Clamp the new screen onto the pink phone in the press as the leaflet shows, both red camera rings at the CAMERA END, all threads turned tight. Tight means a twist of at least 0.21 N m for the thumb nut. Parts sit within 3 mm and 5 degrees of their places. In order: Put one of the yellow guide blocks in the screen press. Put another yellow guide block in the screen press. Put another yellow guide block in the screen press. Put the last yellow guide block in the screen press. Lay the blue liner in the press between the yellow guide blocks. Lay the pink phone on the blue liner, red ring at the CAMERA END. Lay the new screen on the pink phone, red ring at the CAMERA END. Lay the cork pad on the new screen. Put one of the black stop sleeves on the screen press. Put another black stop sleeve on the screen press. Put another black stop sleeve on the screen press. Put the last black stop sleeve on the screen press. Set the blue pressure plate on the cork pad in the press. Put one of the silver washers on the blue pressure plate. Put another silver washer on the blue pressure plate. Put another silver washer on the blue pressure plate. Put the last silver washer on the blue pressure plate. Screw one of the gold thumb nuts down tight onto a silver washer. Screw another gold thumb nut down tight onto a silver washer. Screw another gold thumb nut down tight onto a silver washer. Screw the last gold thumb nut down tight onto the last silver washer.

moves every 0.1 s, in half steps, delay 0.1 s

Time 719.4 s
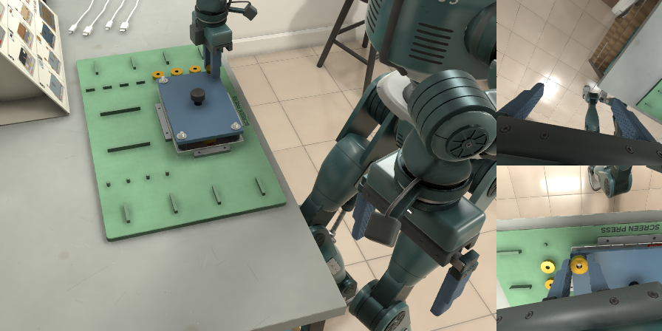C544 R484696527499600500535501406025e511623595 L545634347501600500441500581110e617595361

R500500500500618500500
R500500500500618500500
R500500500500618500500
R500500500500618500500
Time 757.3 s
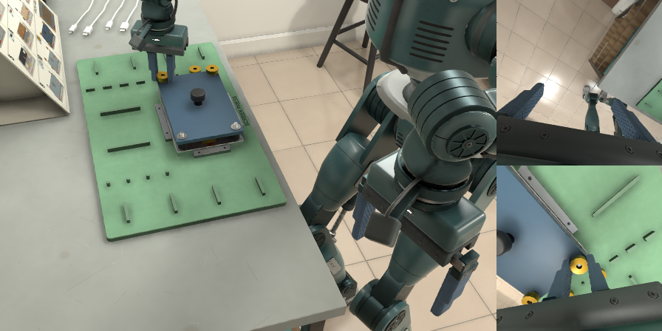C544 R457697519499600500402499522025e495626582 L545634347501600500441500581110e617593362

hold
R500500500500500500510
R500500500500500500509
hold
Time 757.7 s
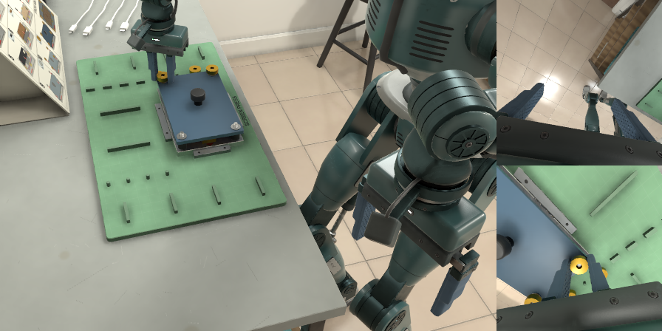C544 R457697519499600500402499522031e495626582 L545634347501600500441500581110e617593362

hold
R500500500500474500500
R500500500500428500500
R500500500500394500500
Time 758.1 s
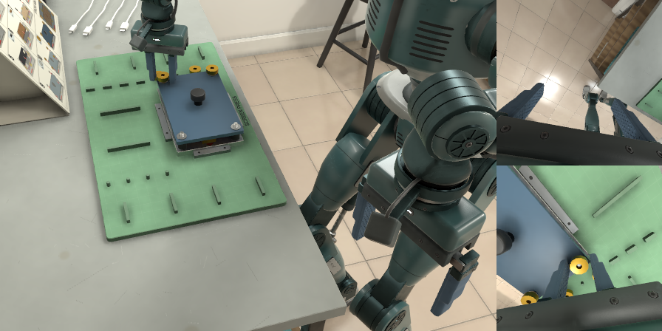C544 R457697519499600500400499509034e495626582 L545634347501600500441500581110e617593362

R500498500500380500500
R500498500500380500500
R500498500500380500500
R500500500500380500500
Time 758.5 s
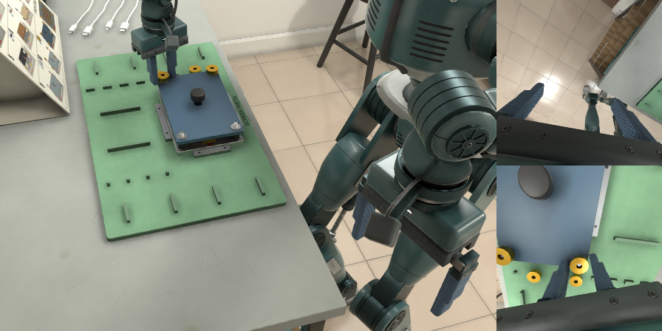C544 R457696519499600500428500431034e495626582 L545634347501600500441500581110e617593362

R500500500500380500500
R500500500500380500500
R500500500500378500500
R500500500500380500500
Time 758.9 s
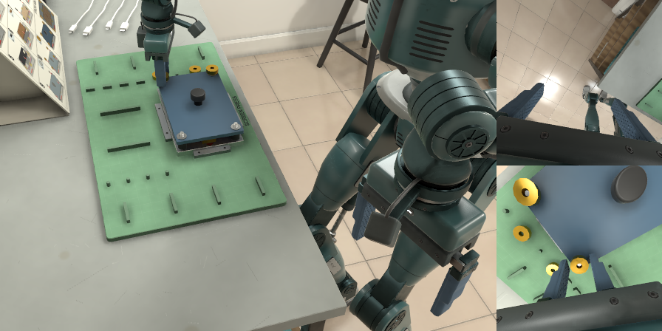C544 R457696519500600500507500400034e495626582 L545634347501600500441500581110e617593362

R500500500500380500500e496494499
R500500500500380500500
R498498499500380500500
R500500500500380500500
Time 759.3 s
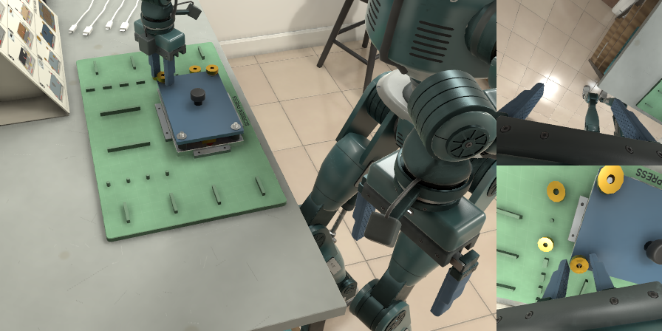C544 R457696519499600501587501450034e495625582 L545634347501600500441500581110e617593362

R500500500500378500500
R500500500500380500500
R500500500500380500500
R500500500500406500500
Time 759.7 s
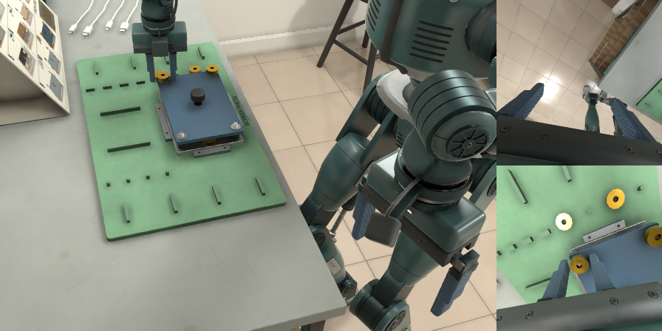C544 R457696519499600501594501535034e495625582 L545634347501600500441500581110e617593362

R500500500500452500500
hold
hold
hold
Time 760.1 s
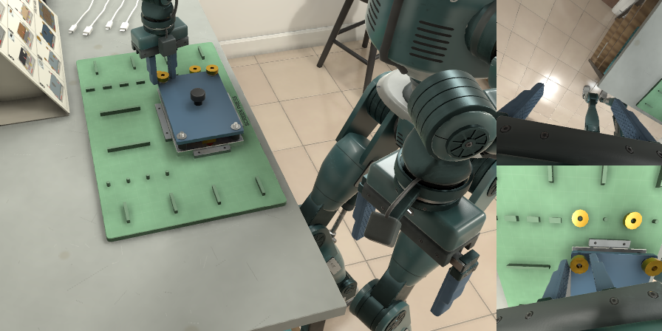C544 R457696519499600500584501553034e495626582 L545634347501600500441500581110e617593362

R500500500500500500466
hold
hold
hold
hold
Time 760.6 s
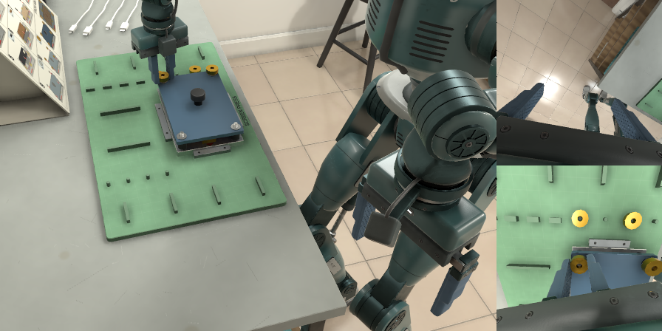C544 R457696519499600501584500554025e495626582 L545634347501600500441500581110e617593362

hold
R500500500500524500500
R500500500500566500500
R500500500500598500500
R500500500500608500500
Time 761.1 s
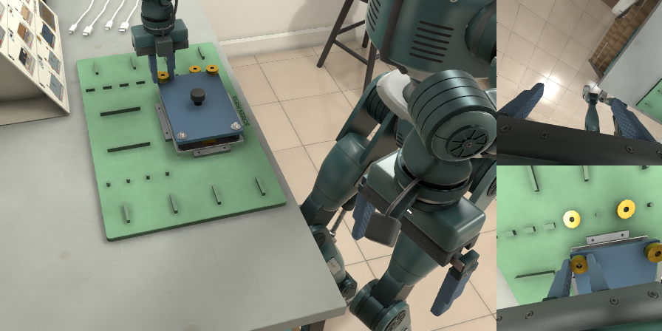C544 R457696519499600501597501525025e495626582 L545634347501600500441500581110e617593362

R500500500500608500500
R500500500500610500500
R500500500500610500500
R500500500500610500500
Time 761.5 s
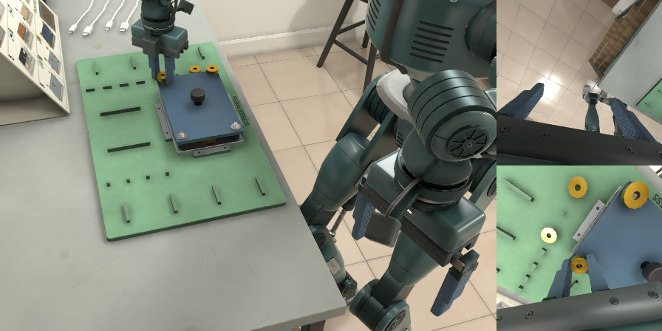C544 R457696519499600501586501449025e495626582 L545634347501600500441500581110e617593362

R500500500500608500500e496494499
R500500500500610500500
R500500500500610500500
R500500500500610500500
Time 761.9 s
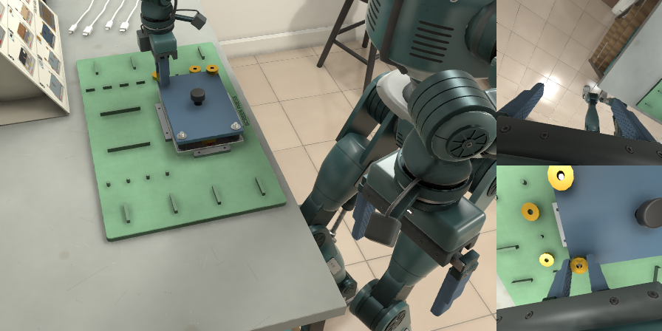C544 R457696519500600500515501401025e495625582 L545634347501600500441500581110e617593362

R500500500500610500500
R500500500500610500500
R500500500500608500500
R500500500502610501500
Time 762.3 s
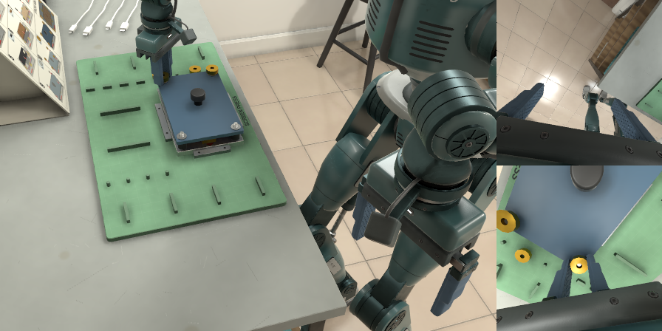C544 R457696519500600500440500420025e495626582 L545634347501600500441500581110e617593362

R500500500502586501500
R500500500500546500500
hold
hold
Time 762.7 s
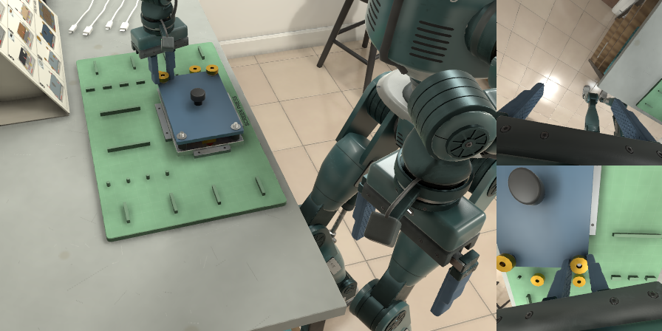C544 R457696519500600500415500448025e495626582 L545634347501600500441500581110e617593362

R500500500500502500512
hold
hold
R500500500500502500500
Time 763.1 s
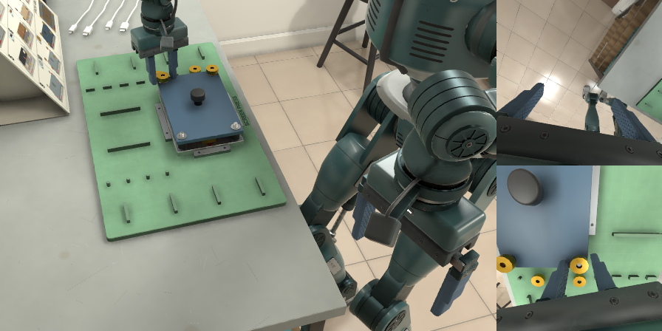C544 R457696519500600500414500449037e495626582 L545634347501600500441500581110e617593362

hold
hold
R500498500
R500482500
R499466502500494500500
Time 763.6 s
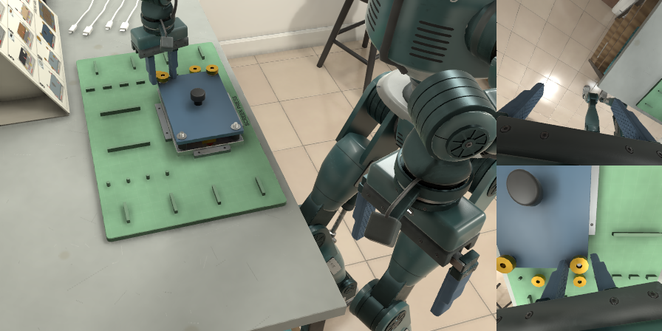C544 R457696519500600500414500449037e495625582 L545634347501600500441500581110e617593362

R494462513500462500500
R491470524500426500500
R487482536500406500500
R487494542500402500500
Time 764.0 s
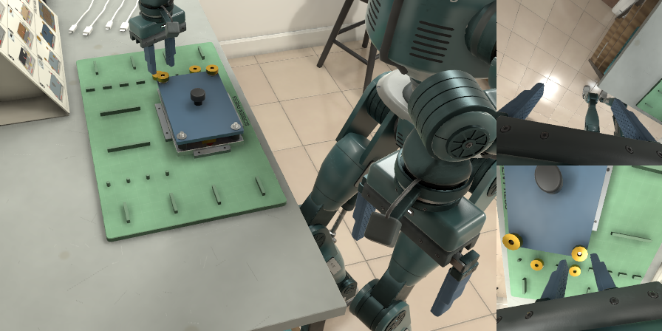C544 R456689522499600500437500423037e498623585 L545634347501600500441500581110e617593362

R487502544500400500500
R485506544500400500500
R487516536500400500500
R492528527500398500500
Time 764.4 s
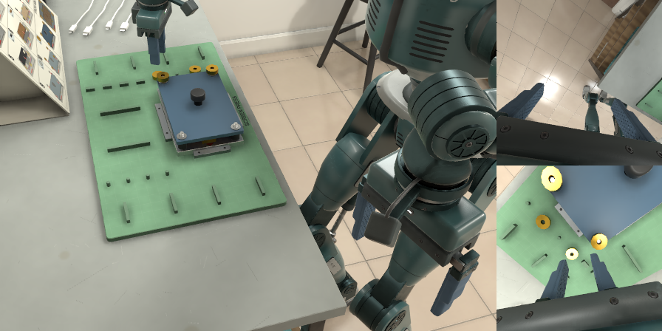C544 R453689532500600500503500400037e501621588 L545634347501600500441500581110e617593362

R495538515500400500500
R498542506500404500500
R502538501500418500500
R502528501500438500500
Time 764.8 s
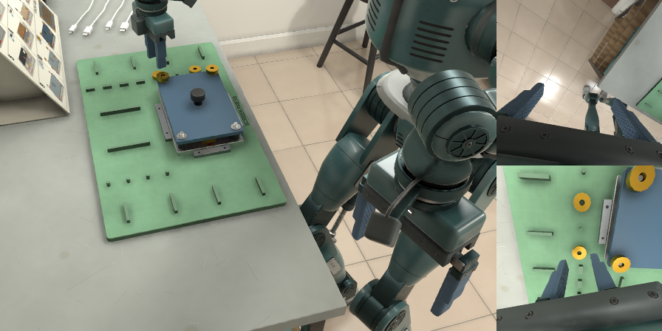C544 R452696534500600500562500421037e501621588 L545634347501600500441500581110e617593362

R500514500500466500500
hold
hold
R500500500
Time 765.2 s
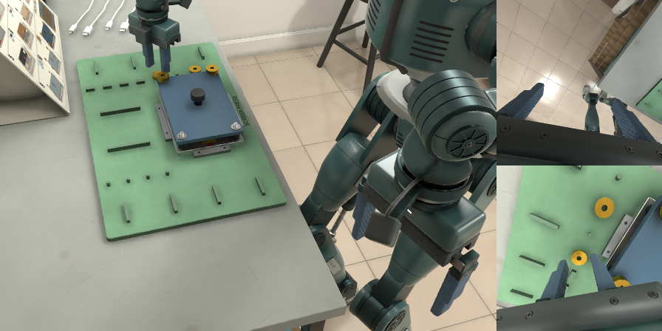C544 R453700534500600501582500442037e500622587 L545634347501600500441500581110e617593362

R500502500
R500510500
R498518499
R500522500
R500520500
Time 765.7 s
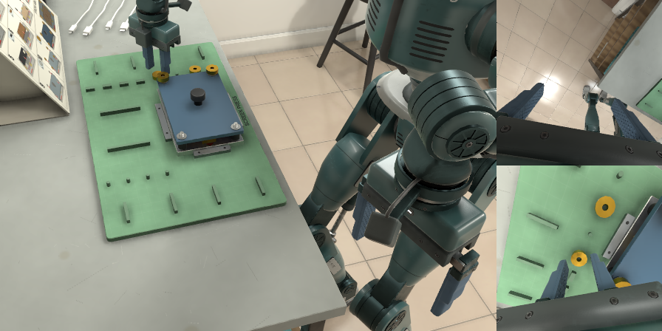C544 R452702534500600500581500442037e500623587 L545634347501600500441500581110e617593362

R500512500
hold
hold
hold
R500488500
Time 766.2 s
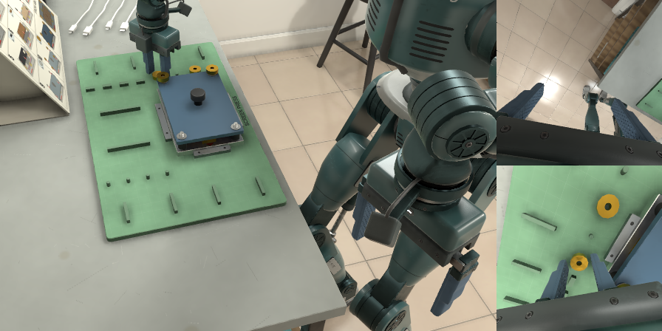C544 R452705534500600500581500442037e499624586 L545634347501600500441500581110e617593362

R500478500500494500500
R500480500500462500500
R500490500500426500500
R500496500500404500500
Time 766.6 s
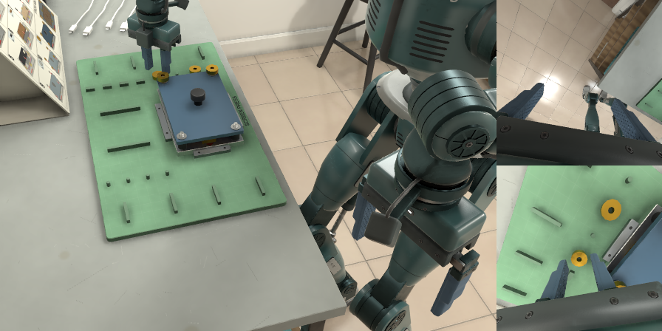C544 R452701534500600501591500458037e500623587 L545634347501600500441500581110e617593362

R500496500500398500500
R500496500500396500500
R500496500500398500500
R500498500500414500500
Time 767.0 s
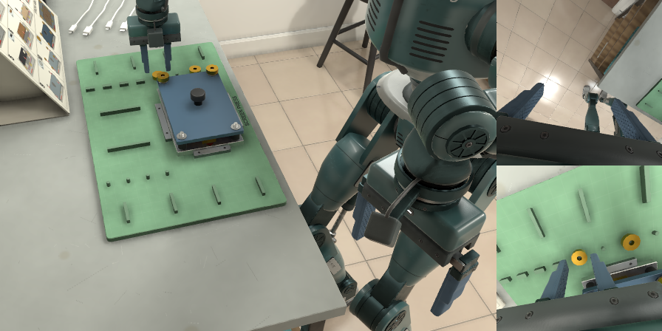C544 R452700534499600501593500538037e500622587 L545634347501600500441500581110e617593362

R500498500500436500500
R500498500500466500500
hold
R502500501500498500500
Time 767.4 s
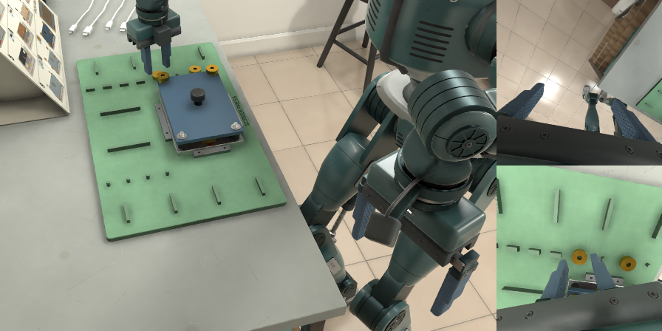C544 R452700534499600501577500564037e500622587 L545634347501600500441500581110e617593362

hold
R500502500
R500510500
R500518500
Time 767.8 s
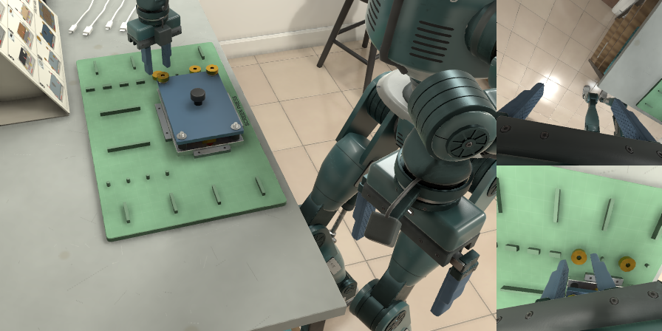C544 R452700534499600501577500564037e501622587 L545634347501600500441500581110e617593362

R500522500
R498520499
R500512500
hold
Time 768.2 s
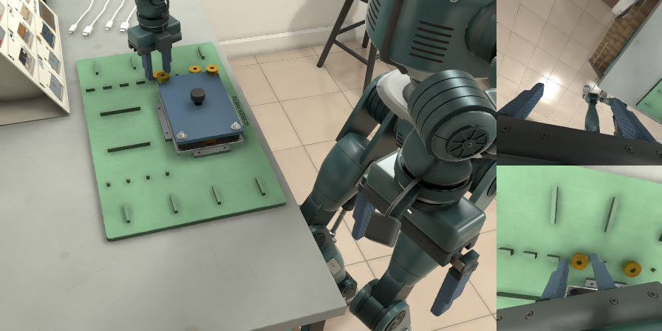C544 R452705534499600501577500564037e500624586 L545634347501600500441500581110e617593362

R500500500
hold
R500500500500500500463
hold
hold
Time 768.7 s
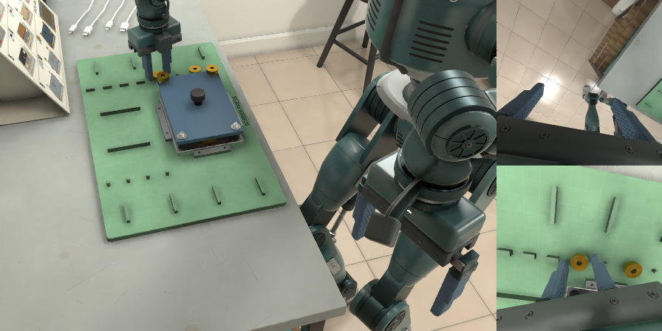C544 R452705534499600501577500564033e500624586 L545634347501600500441500581110e617593362

hold
hold
hold
R500480500
R500454500
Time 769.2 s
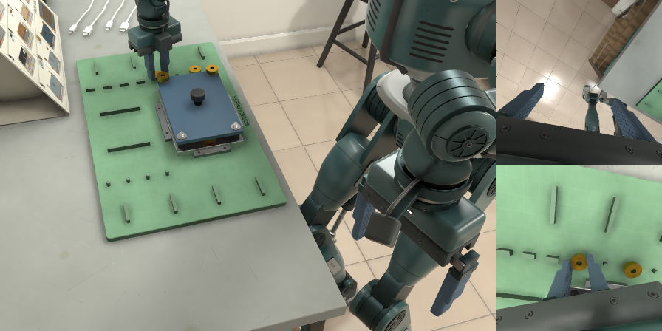C544 R452705534499600501577500564025e500623586 L545634347501600500441500581110e617593362

R498428499
R501416496500496500500
R507424475501472498500
R514442454501448498500
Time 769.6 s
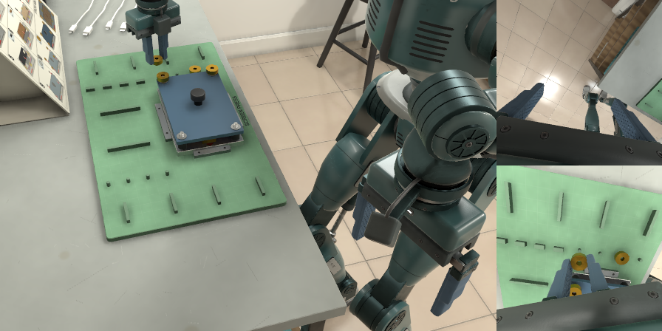C544 R453692534499600501576500565025e502620588 L545634347501600500441500581110e617593362

R519466435500436500500
R523484423500434500500
R526496420500434500500
R526500418500432500500e459522456
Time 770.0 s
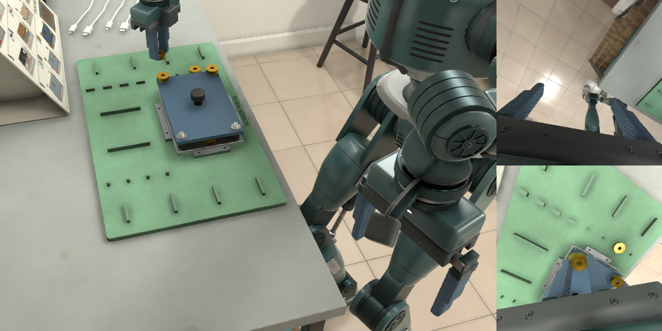C544 R456683522499600501544500590025e497624584 L545634347501600500441500581110e617593362

R526500420500434500500e460520453
R525498418498434499500
R526500418498434499500
R526500420500434500500
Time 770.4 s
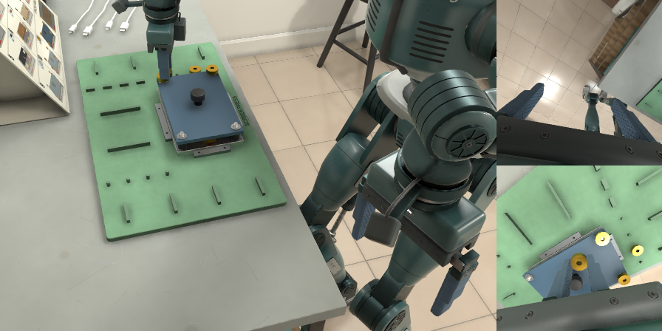C544 R462683502499600500490500599025e487630571 L545634347501600500441500581110e617593362

R528502421500434500500
R526502420500434500500
R524500420500434500500
R525500422500436500500
